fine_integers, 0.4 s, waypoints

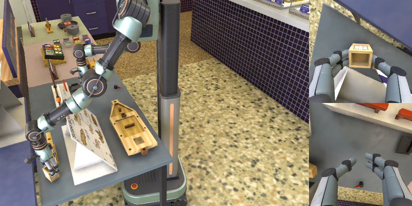R 378 -227 119, 0 0 -100, 52 -85 0, 19, tips 0 -19 145, 12 17 147, -12 18 147. L 530 387 60, -1 1 -100, 65 -76 -1, 45, tips 0 31 145, 12 -31 146, -12 -31 146. Base. Camera 160 1269 1024, -12 -80 -59, -99 16 -2
37840,-22745,11905,30243,8489,19,1934,0,-1875,14536,1152,1746,14674,-1151,1792,14678,53012,38682,5960,-29338,-10857,83,4549,0,3117,14490,1152,-3145,14600,-1151,-3139,14599,0,0,0

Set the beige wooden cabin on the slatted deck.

37844,-22752,11892,30241,8488,11,1974,0,-1869,14530,1151,1780,14684,-1151,1760,14694,52013,40133,8796,-29379,-10716,102,3074,0,660,13688,1152,-1152,14100,-1152,-1147,14100,-15,-10,-1
